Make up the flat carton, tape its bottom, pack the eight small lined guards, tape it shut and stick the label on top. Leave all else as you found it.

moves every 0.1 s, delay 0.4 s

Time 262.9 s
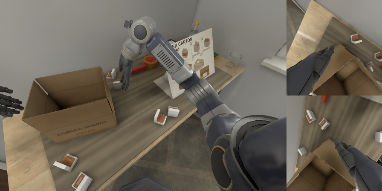C550 R462588346410538479532591527029t556604574i527643597m504653602r482642601l460623585e554591323 L387588323586539535542409497028t555396575i527358599m504350606r482355597l460378585e376578237 E480550

R501475499e498477502 L502475499e500477502
R501474499e497476502 L501474499e500477503
R501477499e498478501 L501477500m500501500e500478503
R501479499e499480500 L501479500m500497496e500480502
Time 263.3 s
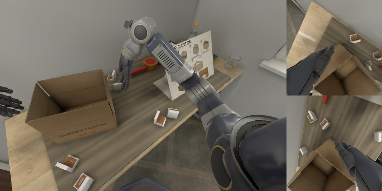C550 R462588346410538479532591527029t556604574i527643597m504653602r483640603l460623585e554591323 L387588323586538535542409497027t555396575i527358599m504350607r482355597l460378585e376578236 E480550

R501481499e499481500 L502480499e500481501
R501481499e499481500 L502480499e500481501
R502481499e499481500 L501481499e501481502
R502480499e499480500 L501480499e501480502
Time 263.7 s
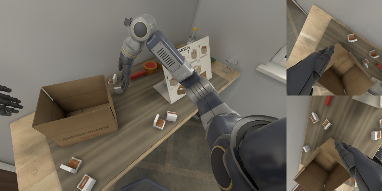C550 R462586346410538479532591527029t556604574i527643597m504653602r483642601l460623585e554590324 L387586323586539535542409497027t555396575i527358599m504351608r482355597l460378585e376578237 E480550

R501479499e499479500 L502479499e500479502
R501479499e499478501 L502478499m500501500e500479501
R501481499e499480500 L501480499m500497496e500480501
R502480499e499480500 L501480499e501480502
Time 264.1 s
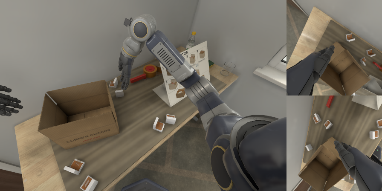C550 R462586346410538479532591527029t556604574i527643597m504653602r483642601l460623585e554591324 L387586323586539535542409497027t555396575i527358599m504350606r482355597l460378585e376578237 E480550

R501479499e499479500 L501479499e501480502
R501479499e499478500 L501479499e500479502
R501478499e499478501 L501478499e500478502
R502480499e499480500 L502479499e500480501
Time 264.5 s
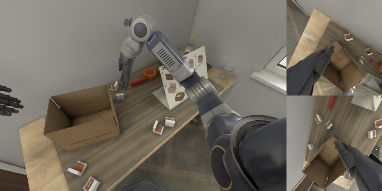C550 R462587346410538479532591527029t556604574i527643597m504653602r483642601l460623585e554591324 L387586323586539535542409497027t555396575i527358599m504351608r482355597l460378585e376578237 E480550

R502484499e500483499 L502484499e501482501
R501490499e500487498 L501490499e501487500
R501496499
hold
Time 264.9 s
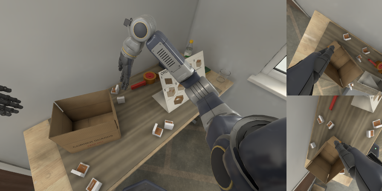C550 R462586346410538479532591527029t556604574i527643597m504653602r483642601l460623585e554591324 L387586323586539535542409497027t555396575i527358599m504350606r482355597l460378585e376578237 E480550

hold
hold
hold
hold
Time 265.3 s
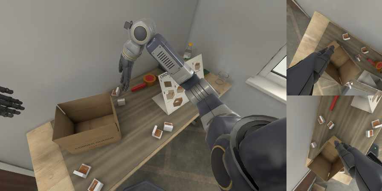C550 R462589346410538479532591527029t556604574i527643597m504653602r483642601l460623585e554591323 L387588323586538535542409497027t555396575i527358599m504350606r482355597l460378585e376579236 E480550

Re510487504
Re520475507
Re522469507
Re521469505
Re518466504
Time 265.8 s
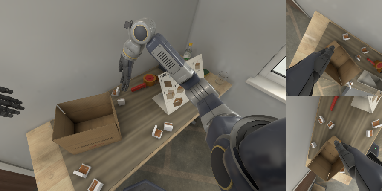C550 R462588346410538479532591527029t556604574i527643597m504653602r483642601l460623585e554591323 L387588322586538535542409497027t555396575i527358599m504350606r482355597l460378585e376578236 E480550

Re515464503
Re514464501
hold
hold
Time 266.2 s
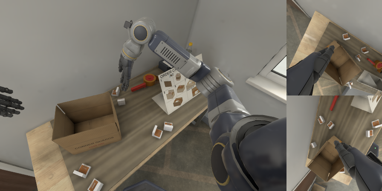C550 R462588346410538479532591527029t556604574i527643597m504653602r483642601l460623585e564579326 L387588322586539535542409497027t555396575i527358599m504350606r482355597l460378585e376578236 E480550

Re500497500 Li500498497
Li500498498
Li500497497
Li500498498 B500499501
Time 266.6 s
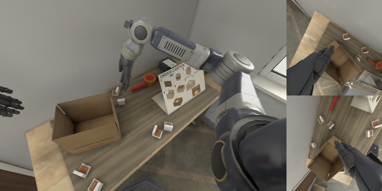C550 R462588346410538479532591527029t556604574i527643597m504653602r483642601l460623585e570566326 L387588322586539535542409497028t555396575i527358599m504350606r482355597l460378585e376578236 E480550

Li500498497 B503495508
Li500499499 B508487521
B514477536
B520468548
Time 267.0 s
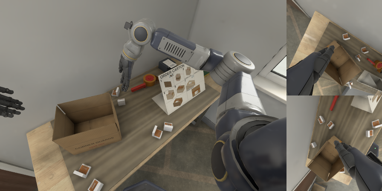C550 R462589346410538479532591527029t556604574i527643597m504653602r483642601l460623585e570566326 L387589323586539535542409497028t555396575i527356597m504350606r482355597l460378585e376579236 E480550

B525462559
B528458566
B529456570
B529456571
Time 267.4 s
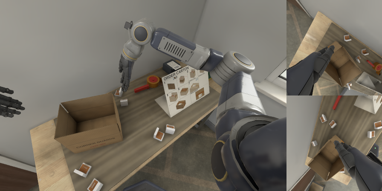C550 R462589347410539479532591527029t556604574i527643597m504653602r483642601l460623585e570566330 L387589323586538535542409497028t555396575i527356597m504350606r482355597l460378585e378579237 E480550

R499499497 B528458569
B526461563
B522467553
B516474541
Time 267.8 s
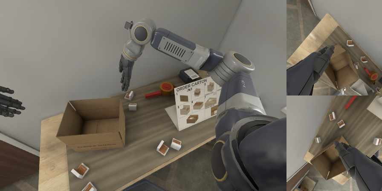C551 R462589347410538479532591527029t556604574i527643597m504653602r483642601l460623585e569566326 L387589323585539535542409497029t555396575i527355595m504350606r482355597l460378585e375579236 E480550

B510482527
L499499496 B505492513
hold
hold
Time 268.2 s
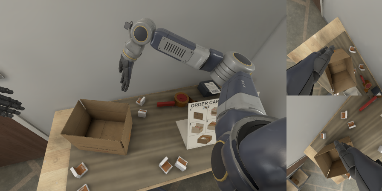C551 R462589346410538479532591527029t556604574i527643597m504653602r483642601l460623585e569566325 L387589322585539535542409497029t555396575i527355595m504350606r482355597l460378585e375579236 E480550

hold
hold
hold
Lm500501500
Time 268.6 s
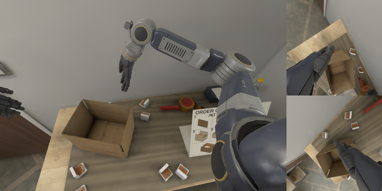C551 R462589346410538479532591527029t556604574i527643597m504653602r483642601l460623585e569565325 L387588322585539535542409497029t555396575i527355595m504350606r482355597l460378585e375579235 E480550

Lm500497496
hold
hold
Rr500504495
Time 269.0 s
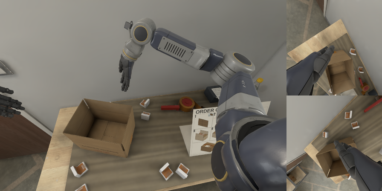C550 R462589346410538479532591527029t556604574i527643597m504653602r483642601l460623585e570566326 L387589323586538535542409497029t555396575i527355595m504350606r482355597l460378585e376579236 E480550

Rt507495503i499497504m500499502
Rt522473517i497487513m500490509r500502498l500499501
Rt518443535i496477520m500476518r502489510l503496506
Rt488418545i496470521m500463519r504473518l507488513
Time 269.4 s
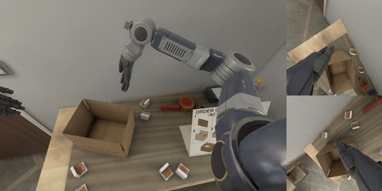C550 R462589346410538479532591527029t556604574i527643597m504653602r483642601l460623585e570566326 L387589323586539535542409497029t555396575i527355595m504350607r482355597l460378585e376579236 E480550

Rt442411533i497479513m500465513r504472517l509487513
Rt447439515i498486507r503479510l508487510
Rt463468499r501488505l505493505
Rl502496503
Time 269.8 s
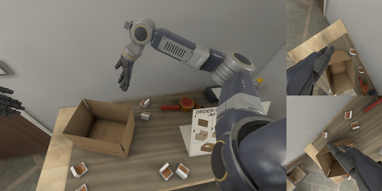C550 R462589346410538479532591527043t576578591i524631610m504642612r483641603l461622587e570566326 L387589323586539535542409497029t555396575i527355595m504350606r482355597l460378585e376579236 E480550

Rt494502500i500498501m500497500r500494501l501497502
R508499501501495496500t497508501i500495501m500489500r500488500l501491505
R515498504503489492500t499510501i500493500m500488500r500488500l501491505
R518497505504486490500t500511501i500488500m500488500r500489500l501494503
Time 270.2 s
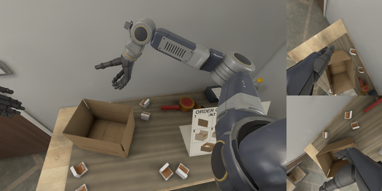C550 R462589346410538479532591527096t524494625i521608624m504608625r487612620l470607600e570566326 L387589323586539535542409497029t555396575i527355595m504350606r482355597l460378585e376579236 E480550

R519498505504485489500i500489500m500488500r500489500l501491503
R520498504505485489500i500488500m500488500r500489500l500489503
R520498504505486489500t499503498i500488500m500488500r500489500l500488501
R519498504504486489500t499507499i500489500m500494500r500490500l499492499
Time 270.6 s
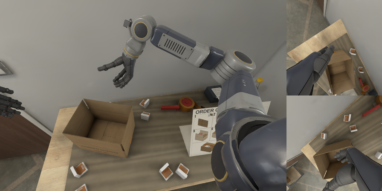C550 R464589347413542475535589530091t515494624i521600626m504600625r488599622l472600605e570564326 L387589323586539535542409497029t555396575i527355595m504350606r482355597l460378585e376579236 E480550

R518498504504486489500t500509500i500495500m500495500r500495500e493483501
R517498504504486489500t500510500i500497500m500496500r500497500
R517499504504485489500i500495499m500496499
R517502504504485489500t500500499i500498500m500499500
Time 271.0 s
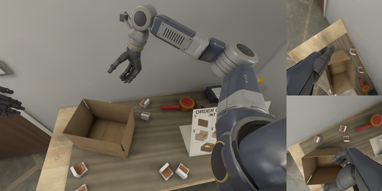C550 R474589349431559459541579546063t515504625i521583625m504582625r488583622l473583611e568558327 L387589323586539535542409497029t555396575i527355595m504350606r482355597l460378585e376579236 E480550

R516505503504486490500t500504500i500498500m500499500
R515510503504487490500t500502500i500502500m499500500
R514517502504488491500
R513527502503490493500
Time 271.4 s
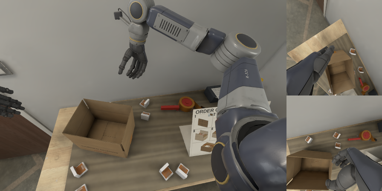C550 R482589351452572450541569559046t515516625i521576625m505576625r488578622l472579609e565551327 L387589323586539535542409497029t555396575i527355595m504350606r482355597l460378585e376579236 E480550

R512537502503493495500e502511501
R511544501502495496500e502514501
R509549500502495496500
R508552500502494496500
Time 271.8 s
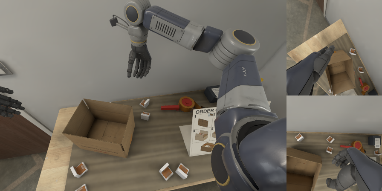C550 R489594353474580446538559571043t515518624i521576625m504576625r488577622l472579609e563550328 L387589323586539535542409497029t555396575i527355595m504350606r482355597l460378585e376579236 E480550

R508553501502494496500
R507553501502495496500e494521501
R507552500502495496500e494520500
R508552500502494496500e492521500
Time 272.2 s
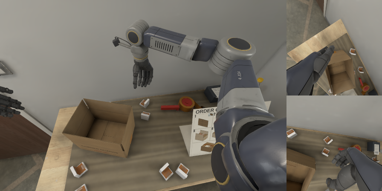C550 R493609353484583447535555576043t515518624i521576625m504576625r488577622l472579609e565556328 L387588323586539535542409497029t555396575i527355595m504350606r482355597l460378585e376578236 E480550

R508552500503494496500
R508552501503495496500
R507552501502495496500e486524498
R507552500502495496500e483523498
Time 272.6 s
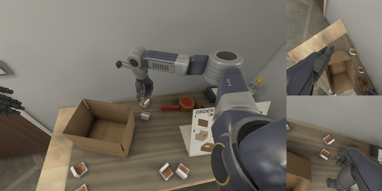C550 R497636354496585448531551580044t515518624i521576625m504576625r488577622l472579609e563567328 L387589323586539535542409497029t555396575i527355595m504350606r482355597l460378585e376579236 E480550

R508551500503495496500e483523497
R506534500502496497500e488517497
R503512500
hold
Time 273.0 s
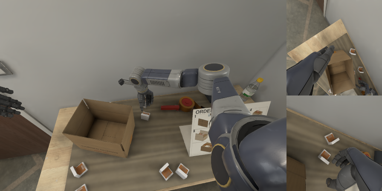C550 R500660355506586450527547584044t515518624i521576625m504576625r488577622l472579609e559577327 L387589323586539535542409497029t555396575i527355595m504350606r482355597l460378585e376579236 E480550

R501499498
hold
R501512499
R500527500
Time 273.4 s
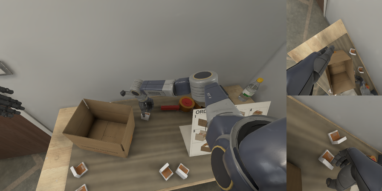C551 R503675356512587452524544586044t515518624i521576625m504576625r488577622l472579609e555584326 L387589323586539535542409497029t555396575i527355595m504350606r482355597l460378585e376579236 E480550

R500531499
R501527499
R501516499
R501505499
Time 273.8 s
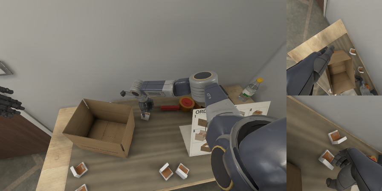C550 R503677356512587452524544587044t515518624i521576625m504576625r488577622l472579609e555585325 L387589323586539535542409497029t555396575i527355595m504350606r482355597l460378585e376579236 E480550

R501502498i501503501
Rt500502500i501501501m500498500r500497500l500496500
Rt500511500i501492501m500490500r500488500l500488500
Rt500512500i500490501m500489501r500487500l501487500
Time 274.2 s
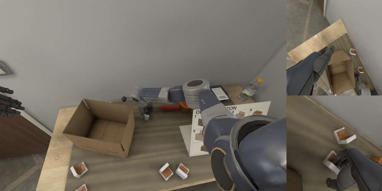C550 R503688356512587452524544586042t515518624i520574624m504576625r488577622l472579609e551592323 L387589323586539535542409497029t555396575i527355595m504350606r482355597l460378585e376579236 E480550

Rt500512500i500502500m500488500r500487499l501487500 Lm500501500
Rt500511500m500489500r500494499l500495500 Lm500497496
Rt500503499i500496499m501499499r500495500l500496500
Rt501505498i500490500m501501499
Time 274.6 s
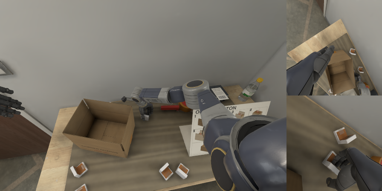C550 R502688356512587453524543587036t515521625i521571625m504573625r488573622l472574609e550592323 L387589323586539535542409497029t555396575i527355595m504350606r482355597l460378585e376579236 E480550

Rt501506497i500490499m501500498
Rt501508498i500493499m500498500r500498500l500498500
Rm500498500r500498500l500498500
hold
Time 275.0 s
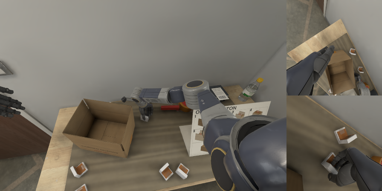C550 R502688355512587453524544587018t515532625i521568625m504562626r488561621l472562609e551592323 L387589323586539535542409497029t555396575i527355595m504351607r482355597l460378585e376579236 E480550

R501498499
R501482499e504488505
R500461500i499493499m500498500r500499500l500499500e511478508
R497450502t500507498i499493498m500497499e509473509
R492449503l500499500e503475508
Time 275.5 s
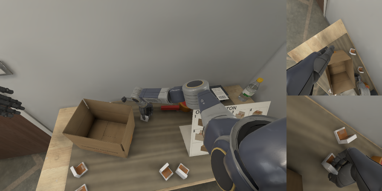C550 R502688356512587453524544587015t515532624i521563626m504562625r488557622l472559609e551592323 L387589323586539535542409497029t555396575i527355595m504350606r482355597l460378585e376579236 E480550

R486450505t501508498i500493498e495476508
R483451507499499500500t501509497m500497499r500498500l500499500e490477507
R481451507e487476506
R482452508500499500500i500493498l500499500e486476505
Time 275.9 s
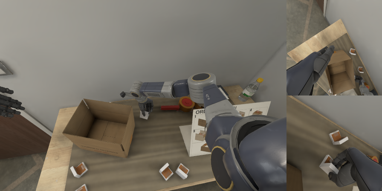C550 R502675356512587453524543587012t515534624i521561626m504561625r488557622l472558609e554584326 L387589323586538535542409497029t555396575i527355595m504350606r482355597l460378585e376579236 E480550

R482452508t501508498m500497499r500498499e484478504
R482452507e482479503
R482453506e480479502
R482455506500499500500e479479501
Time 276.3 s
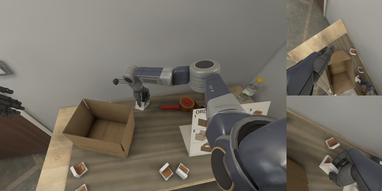C550 R495656359512587453524544587011t515535623i521561626m504560625r487556622l472558609e552573329 L387589323586539535542409497029t555396575i527355595m504350606r482355597l460378585e376579236 E480550

R480460502e478481499
R477466498500499500500
R472475490
R466483482500498500500i499492498m500497499l500499500
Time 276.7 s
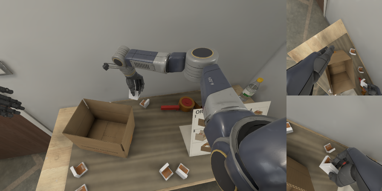C550 R486632363512587453523543587010t515535624i522560626m504560625r487555622l472557609e545562330 L387588322586539535542409497029t555396575i527355595m504350606r482355597l460378585e376579236 E480550

R463492472500497500500
R465500464500498500500e473499493
R472506460500498500500
R479508459
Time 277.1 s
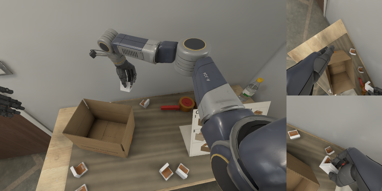C550 R475617362513587453522544587010t515535624i522560625m504560625r487555622l472557609e535556329 L387589322586539535542409497029t555396575i527355595m504350606r482355597l460378585e376579236 E480550

R485511457
R489514454500499501500
R489515452e489509497
R490514452499499500500e485506495
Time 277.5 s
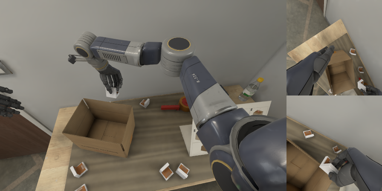C550 R460616348515587454519543588009t515535624i521559626m504559625r487555622l472556609e524555327 L387588322586538535542409497029t555396575i527355595m504350606r482355597l460378585e376578236 E480550

R494509467
R499504487
hold
hold
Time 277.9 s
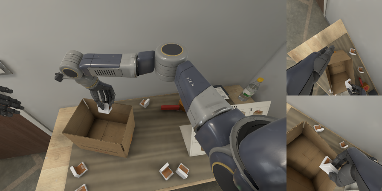C550 R453622328515588454517543589009t515535624i521559626m504559625r487555622l472556609e520559326 L387588323586538535542409497029t555396575i527355595m504350606r482355597l460378585e376578236 E480550

hold
hold
R507519495
R512539491
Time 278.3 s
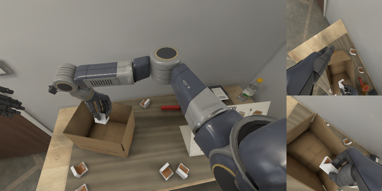C550 R452625320516587454517544588009t515535624i521559626m504559625r487554622l472556609e518561325 L387589323586538535542409497029t555396575i527355595m504350606r482355597l460378585e376579237 E480550

R515548490e508524501
R516547491e507522500
R516547491e508523499
R515547490
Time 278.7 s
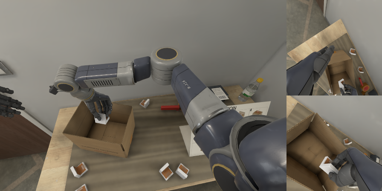C550 R452628319516587454517544588009t515535624i521559626m504559625r487554622l472556609e518562325 L387589323586539535542409497029t555396575i527355595m504350606r482355597l460378585e376579236 E480550

R515546490
R514545490
R511541492e501520494
R508536495e498516494
